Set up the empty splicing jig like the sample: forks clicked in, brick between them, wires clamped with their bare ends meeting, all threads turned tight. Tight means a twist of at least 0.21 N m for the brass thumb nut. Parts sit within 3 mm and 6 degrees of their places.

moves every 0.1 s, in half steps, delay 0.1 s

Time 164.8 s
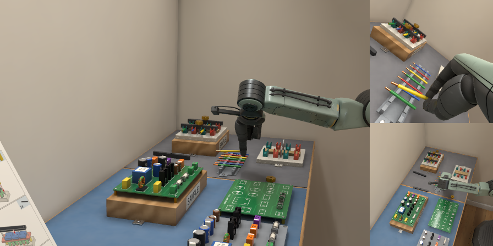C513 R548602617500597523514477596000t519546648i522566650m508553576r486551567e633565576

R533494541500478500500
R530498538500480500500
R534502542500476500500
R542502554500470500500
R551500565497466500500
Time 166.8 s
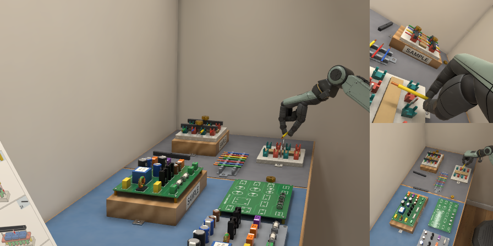C513 R594602677483598507416482552000t519546648i522566650m508553576r486551567e677579593

R514532522500482500500
R508530509500488500500
R503518500500494500500
hold
hold
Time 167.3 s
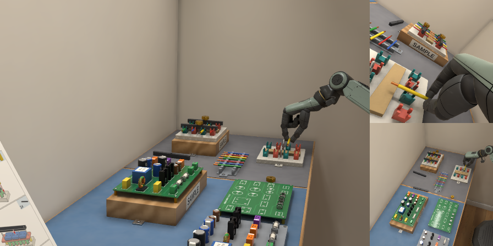C513 R597608680483598505411482541000t519546648i522566650m508553576r486551567e677579597

Rt503514496m500501499r500501500
hold
R500504500497500500500
R500510500496498501500
R498514501
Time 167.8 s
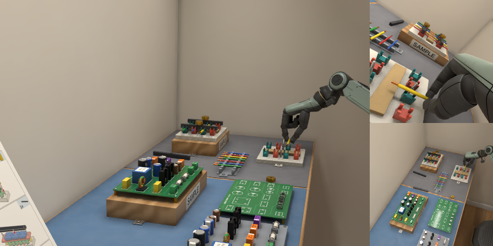C513 R597609680483598504411483541000t519546649i522566650m508554575r486552567e677579597

R498514501
R500510500
R502510499
R500508500
R500504500
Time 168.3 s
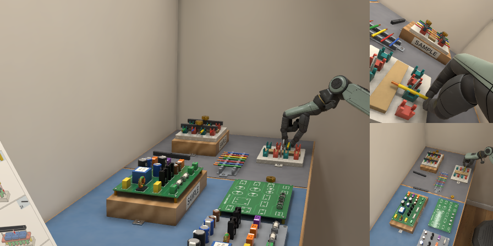C513 R597612680483598503410483541000t519546649i522566650m508554575r486552567e677579597

hold
hold
R500500500t502510497i501492498
Rt500503499i500498499
Rt500499500i500500499
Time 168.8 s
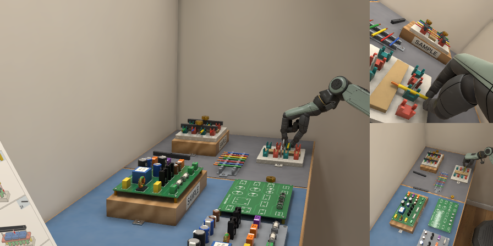C513 R597613680483598503410483541000t519546649i522567650m508554575r486552567e677579597

Ri500500499
R500498500t500499500i500501500
R500494500
R500486500t501497500i500503500
R500476500t501494500i499505500m500500502r500498504
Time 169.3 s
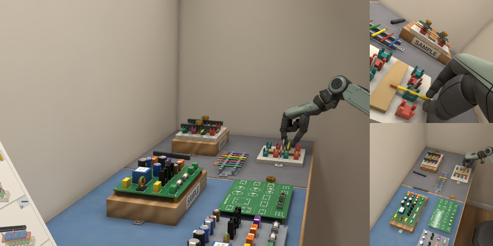C513 R597612680482598503410483541000t519544649i522569650m508554575r486552567e677579597

R500468500i499505500m500498509r500497507
R500466500t500497500m500499506r500497508
R500480500m499499509r500499507
R500494500m499500506r500500505
Rm500500506r500500504
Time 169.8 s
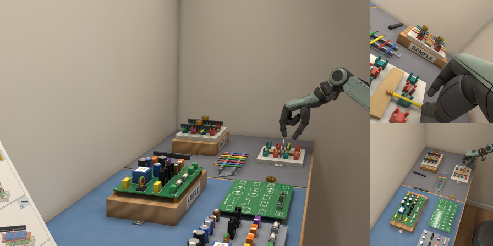C513 R597605680482598503410483541006t519538649i521574650m508552584r486548577e676578599

hold
R500498500t500502500m500500502
R499490498500502500500t500503500i500497501
R497482497500506500500t500504499i500497499
R492480488500512500500t500501500i500499500
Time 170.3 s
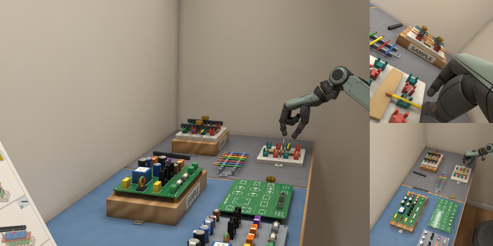C513 R596604680482598503411483542003t520540649i521573650m508552589r486548580e676578599

R486482478500518500500t500501500i500498500
R482490473500518500500t500504499i500495499m500500499r500500499
R479496473500516500500t500501500i500500501m500500501r500500501
R473500463501522502500i500501500r500500501
R464500452501530502500t500498501i500502501m500500501r500500501
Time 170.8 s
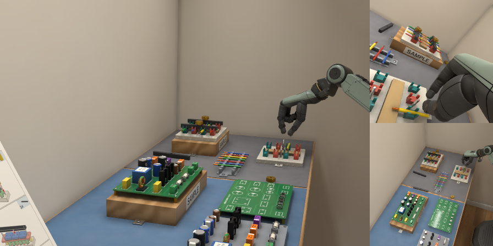C513 R592601674483598506419483556000t520543648i521570650m508552589r486548580e677579594

R459500443501534502500
R456500440503536500500
R458500439503536500500
R456500440501536502500
R455500441501536502500
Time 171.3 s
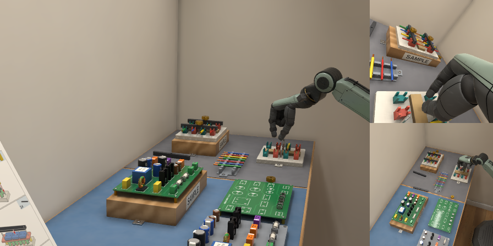C513 R579601657486598514445481581001t520542649i522571651m508552590r486548580e677580584

R455500441501536502500
R457500442500536500500
R457500442502538499500
R455500441502538499500
R455500441500536500500
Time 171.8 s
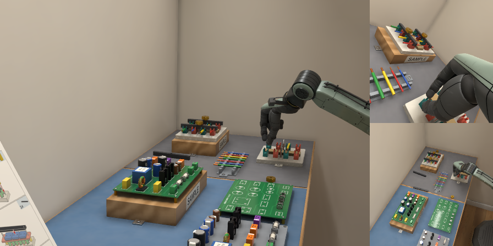C513 R569601642491598519474479594000t520542649i522571651m508552590r486548580e667579583

R455500441500536500500
R456500440502536499500
R455500441502536499500
R456500443500536500500
R462500451499530498500
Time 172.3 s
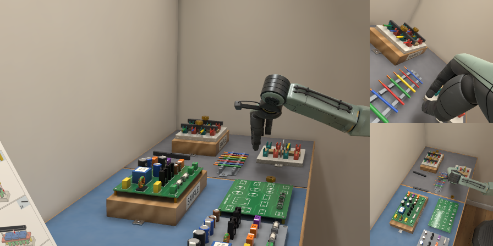C513 R555601624499597523511477597000t520542649i522571651m508552590r486548580e641569578

R470500462499522498500
R477500470500518500500
R479504473500518500500
R482516476499520498500
R484528479499520498500
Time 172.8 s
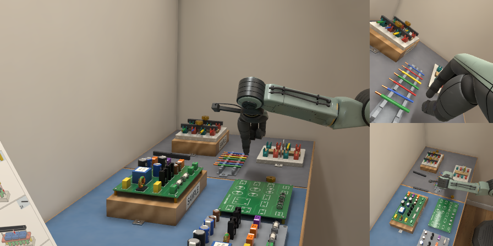C513 R549602616504597524529476593000t520542649i522571651m508552590r486548580e629562575

R490530488500514500500
R497522497500508500500
R500512500
hold
R500500500
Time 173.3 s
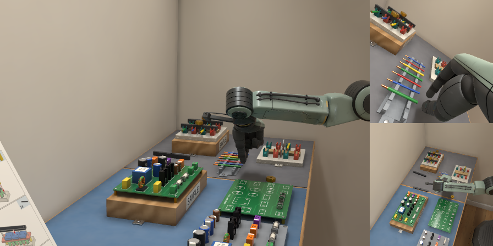C513 R548608614507597523537476590000t520542649i522571651m508552590r486548580e622556574

hold
R498502501
R495516507
R491532511
R488540513
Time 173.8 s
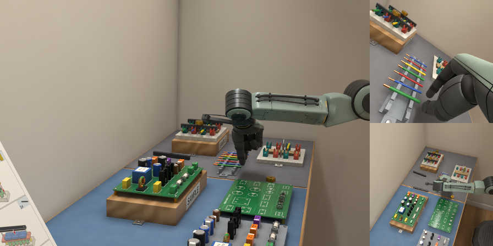C513 R547611615507597523537476590000t520542649i522571651m508552590r486548580e621555575

R489536512
R494520505
R498506501
hold
hold
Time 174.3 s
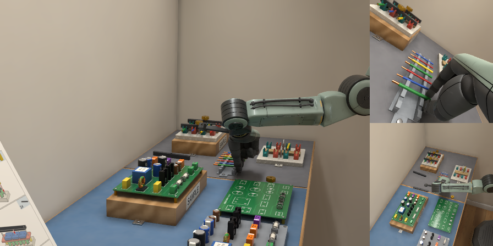C513 R545616616507597523537476590000t519543649i522571651m508552590r486548580e618553575

Rt500503500i500496500
Rt500505500i500494500
Ri501494500
Rt501502500i501496499r500500499
Rt501507497i501491496m500500498r500500498
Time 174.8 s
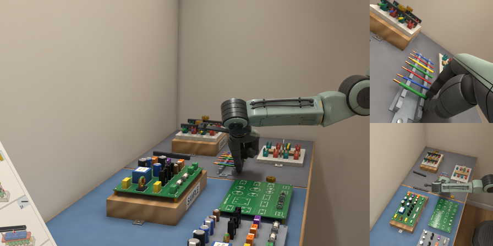C513 R545616616506597523537476590000t519545649i522568651m508552590r486548580e618553575

Rt502512495i502487494m500499496r500500496
Rt502514495i502486495
Rm500500496r500500496
Rm500500496r500500497
Rm500500496r500500497
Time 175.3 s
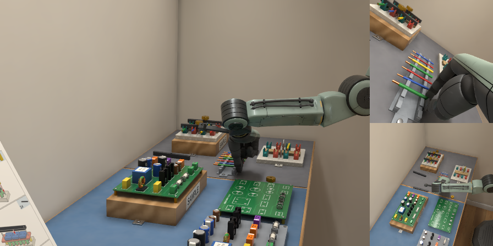C513 R545616616506597523537476590000t519546648i522566650m508552585r486548575e619553575

Rm500500496r500501497
R500496500
R500484500m500500496r500501497
R500470503500494500500
R504458505500484500500m500500497r500501497
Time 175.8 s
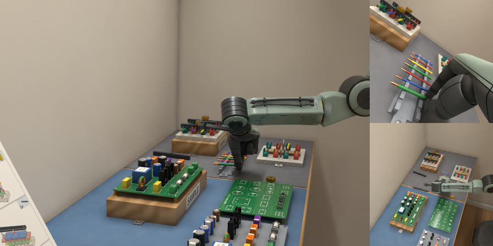C513 R545613617506597523535476590000t519545648i522566650m508552579r486550571e620555575

R509450511498476501500m500501498r500501497
R514450522498472501500
R518454532500470500500t502514495m500502498r500502498
R524462546500468500500
R530472556500466500500
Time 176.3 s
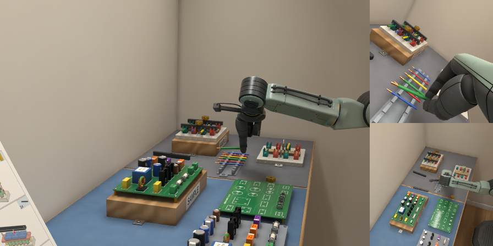C513 R549600624499597522510478597000t519546648i522566650m508554576r486552567e635566578

R530482556500470500500
R527492546500476500500
R520498538500480500500
R519500537500480500500
R525502547500476500500
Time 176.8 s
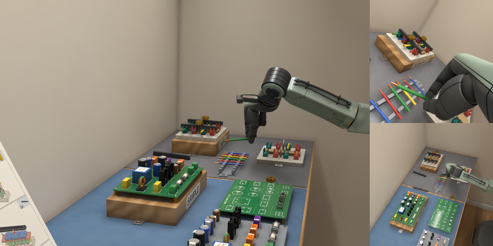C513 R555597635495598521489479597000t519546648i522566650m508554576r486552567e646572582

R531502560500468500500
R536500566498464501500
R538498568498464501500
R536500569500464500500
R536502569499464498500
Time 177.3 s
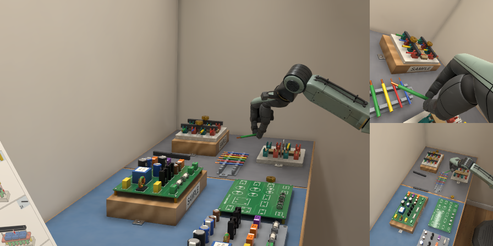C513 R564598654489598517455480587000t519546648i522566650m508554576r486552567e662577588

R536500569499464498500
R536500569500464500500
R534498563500468500500
R530498556500472500500
R522500544500476500500
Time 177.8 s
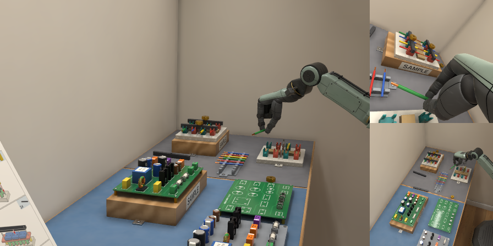C513 R573598671485598512432481571000t519546648i522566650m508554576r486552567e667578594

R518502532500482500500
R520508535500480500500
R524516546499474498500
R521528543499472498500
R516542531499474498500
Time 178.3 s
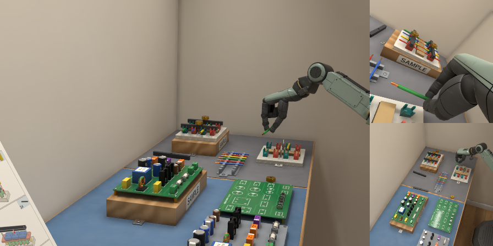C513 R579600682484598508417482553000t519546648i522566650m508554576r486552567e668576601

R510540518500480500500
R504530507500486500500
R500516500
hold
R500502500
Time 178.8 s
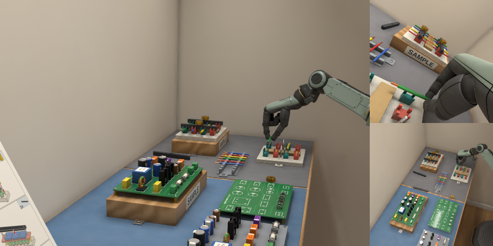C513 R580608685483599505411483541000t519546648i522566650m508554576r486552567e668575606

hold
hold
R500504500498500501500
R500510500496500501500
R500514500
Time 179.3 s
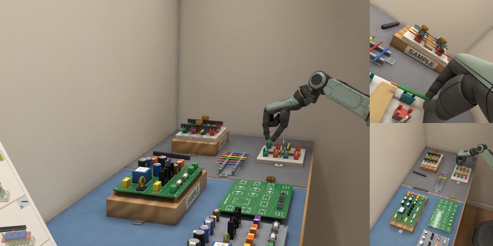C513 R580610685483598503411483542000t519546648i522566650m508554576r486552567e668575606

R500512500
R500510500
R500510500
Rt503514496
R502502499
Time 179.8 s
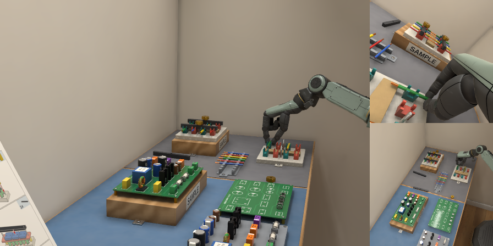C513 R580613685483599503411483542000t519546648i522566650m508554576r486552567e668575606

hold
R500500500
Rt503512496i502488496
Rt501506498i501495498
R500502500t500499500i500500499
Ri500501500
R499498498t500499500
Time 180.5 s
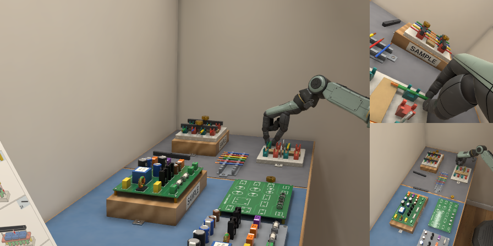C513 R580613685483598503411483542000t519545649i522567650m508554576r486552567e668575606

Ri500501500
R500496500t500498500i499502500
R500490500t500495500i499506500m500500502r500499502
R500478500t501494500i499507500r500497507
R500470500t501496500i500504500m500498508r500497508
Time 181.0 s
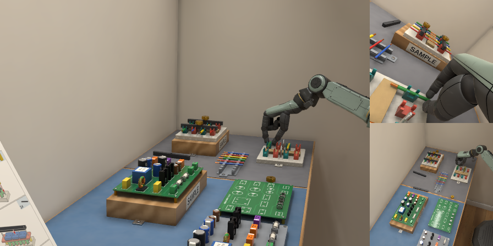C513 R580612685483598503411483542001t519542649i521570650m508554576r486552567e668575606

R500466500t501499500m500496507r500497508
R500476500m500499508r500499506
R500490500m500501506r500500504
Rr500500503
Rm500500503
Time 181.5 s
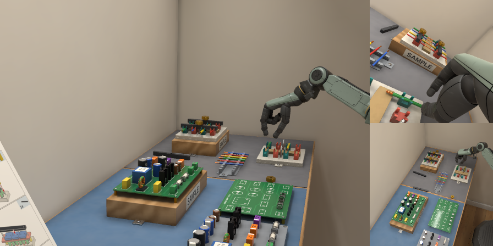C513 R580605685483598503411483542006t520538649i521574650m508552586r486548578e667574607

Rt500501500i500499500m500500502
R500494500500502500500
R500484497500504500500t500505499i500494499m500500499r500500499
R496480490500510500500t500502500i500497500m499500500r500501500
R490480479500518500500t500503499i500496499
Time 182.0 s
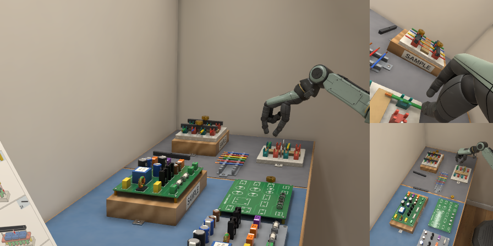C513 R580603685483598503412483544002t520541648i521571650m508552589r486548579e667574607

R486486472500520500500t500499500i500501500m500500501r500500501
R486494472500516500500t499500500
R483502465500520500500t500500501
R476500452500530500500
R473500439502536499500
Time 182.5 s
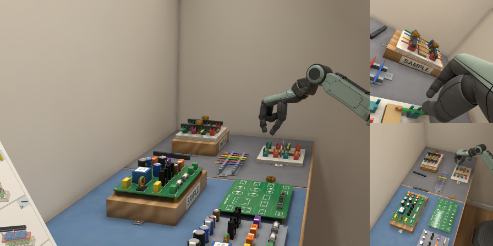C513 R576601676484598506422483561001t519542649i522570650m508552590r486548580e668576600

R471500436503536500500
R468500435503538500500
R469500437500538500500
R470500438500538500500
R470500438500538500500
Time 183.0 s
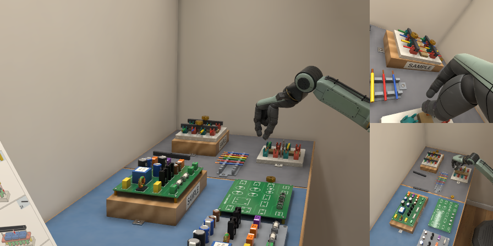C513 R568601659487598513449482584000t520542649i522570650m508552590r486548580e667578590

R469500437502538499500
R468500438500538497500
R469500440499538498500
R469500440500536500500
R468500438499536498500
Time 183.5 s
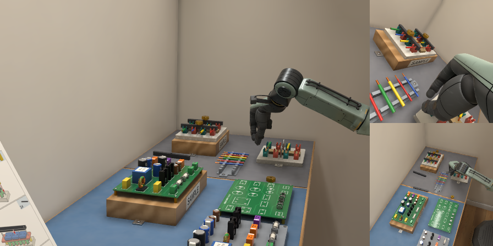C513 R559601640494598518486481597000t520542649i522570650m508552590r486548580e652574584

R470500438499538498500
R474500446500534497500
R478500456500526497500
R481500466499522498500
R485504471497520500500
